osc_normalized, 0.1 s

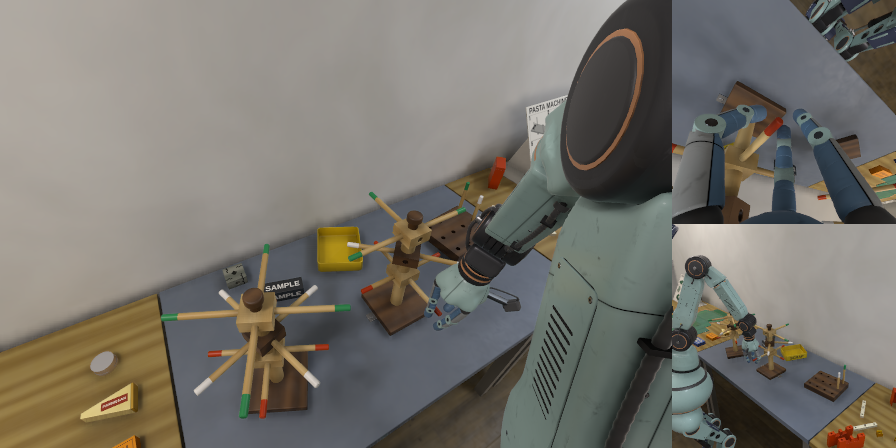R 260 -193 145, 13 13 -98, -13 98 11, 29, tips 0 -31 146, 14 13 156, -15 8 156. Base. Head -29 42. Camera 46 170 730, 65 -35 -67, -48 -88 0

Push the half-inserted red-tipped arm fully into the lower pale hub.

[-0.015, -0.002, -0.001, 0.000, 0.000, 0.000, 0.59, 0.000, 0.000, 0.000, 0.000, 0.000, 0.000, 0.000, 0.000, 0.000, 0.000, 0.000, 0.000, 0.000, 0.000]
